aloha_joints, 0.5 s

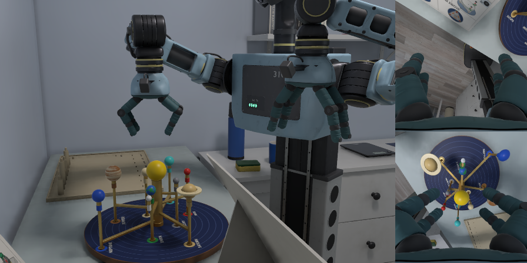R joints 115 19 -102 80 114 -91 104, 496 -48 270, -1 0 -100, 70 -71 -1, 60, tips 19 -38 120, 19 39 120, -19 38 120, -19 -38 120. L joints 113 69 -85 120 -68 109 -35, 372 264 306, 0 0 -100, 0 -100 0, 112, tips 19 66 131, 19 -66 131, -19 -66 131, -19 66 131. Torso joints 720. Base. Camera 1007 615 448, -69 -70 -21, -71 70 0
[1.978, 1.199, -1.478, 2.095, -1.193, 1.898, -0.605, 1.00, 0.019, 0.066, 0.131, 0.019, -0.066, 0.131, -0.019, -0.066, 0.131, -0.019, 0.066, 0.131, 2.001, 0.326, -1.773, 1.396, 1.988, -1.588, 1.821, 0.54, 0.019, -0.038, 0.120, 0.019, 0.039, 0.120, -0.019, 0.038, 0.120, -0.019, -0.038, 0.120, 0.720, 0.000, 0.000, 0.000]

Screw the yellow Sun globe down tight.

[1.978, 1.199, -1.477, 2.094, -1.192, 1.897, -0.605, 1.00, 0.019, 0.066, 0.131, 0.019, -0.066, 0.131, -0.019, -0.066, 0.131, -0.019, 0.066, 0.131, 2.002, 0.319, -1.770, 1.385, 1.985, -1.589, 1.819, 0.54, 0.019, -0.038, 0.120, 0.019, 0.038, 0.120, -0.019, 0.038, 0.120, -0.019, -0.038, 0.120, 0.720, 0.000, 0.000, 0.000]
